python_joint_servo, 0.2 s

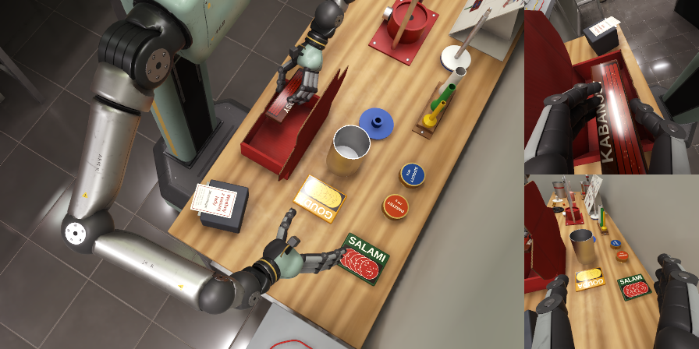R joints 13 64 -15 95 -60 31 114, 520 -281 1023, 28 85 -44, 96 -25 13, 126, tips 0 -75 145, 23 74 147, 0 74 147, -23 74 147. L joints -16 42 -14 129 -69 -10 93, 259 65 907, -1 -79 -61, -93 23 -28, 43, tips 0 36 145, 23 -24 147, 0 -24 146, -23 -30 147. Torso joints 826. Base. Camera 534 -550 2142, -16 28 -95, 85 53 1
right.servo_j([0.234, 1.110, -0.265, 1.658, -1.049, 0.533, 1.988])
right.gripper.move(0.126)
right.move_thumb(0.000, -0.075, 0.145)
right.move_index(0.023, 0.074, 0.147)
right.move_middle(0.000, 0.074, 0.147)
right.move_ring(-0.023, 0.074, 0.147)
left.servo_j([-0.286, 0.727, -0.239, 2.253, -1.203, -0.182, 1.616])
left.gripper.move(0.043)
left.move_thumb(0.000, 0.036, 0.145)
left.move_index(0.023, -0.024, 0.147)
left.move_middle(0.000, -0.024, 0.146)
left.move_ring(-0.023, -0.030, 0.147)
torso.move(0.826)
base.move(0.000, 0.000, 0.000)

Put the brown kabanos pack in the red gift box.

right.servo_j([0.232, 1.111, -0.262, 1.660, -1.049, 0.534, 1.990])
left.servo_j([-0.123, 0.635, -0.429, 2.234, -1.210, -0.368, 1.729])
left.gripper.move(0.027)
left.move_thumb(0.000, 0.030, 0.144)
left.move_index(0.023, -0.023, 0.146)
left.move_middle(0.000, -0.023, 0.145)
left.move_ring(-0.023, -0.023, 0.146)
torso.move(0.825)
